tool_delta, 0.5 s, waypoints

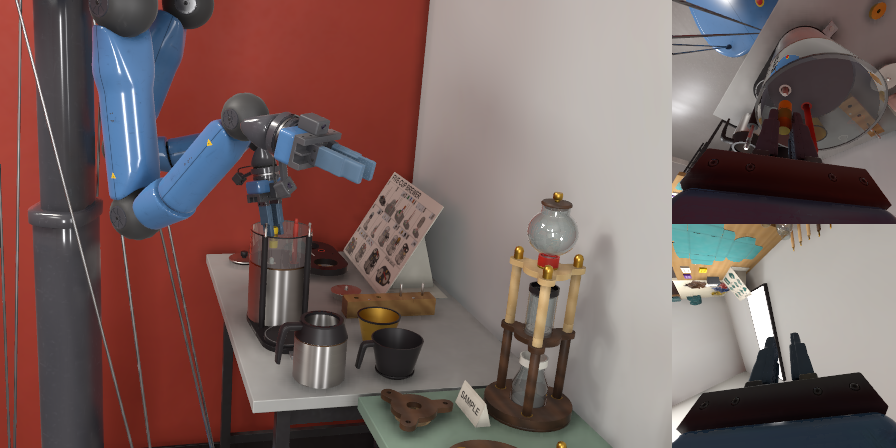R 51 235 1106, 81 21 -55, 56 0 83, 20. L -113 540 1788, 19 97 -18, 71 0 70, 18. Base. Camera 781, 2 28 96, 100 -7 0

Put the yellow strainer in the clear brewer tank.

R500500500 L504500515500500500482 B500500500
